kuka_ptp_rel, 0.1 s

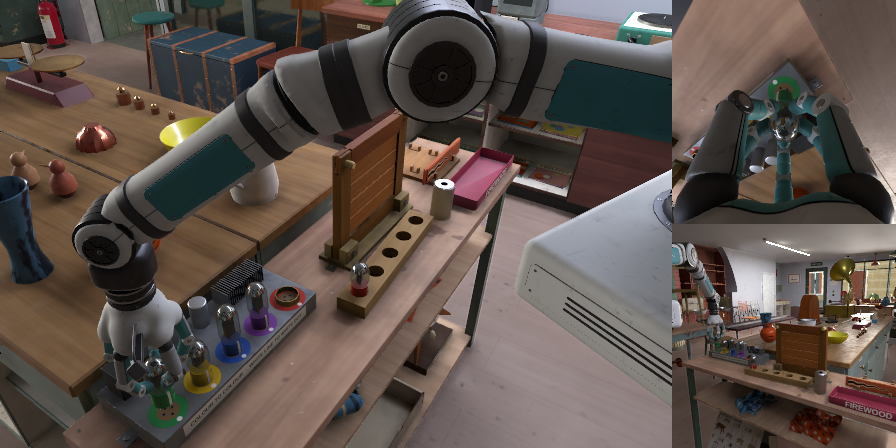R joints -56 70 55 0 54 36, 453 580 133, 0 0 -100, 94 33 0, 30, tips 0 -22 145, 21 -7 145, 13 19 146, -14 18 145, -21 -6 146. Torso joints 802. Base. Camera -105 638 746, 68 -45 -58, -55 -83 0

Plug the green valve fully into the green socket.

PTP_REL {A1 0.03, A2 0.55, A3 -0.45, A4 0.00, A5 -0.10, A6 -0.03}
GRIP(26.4)
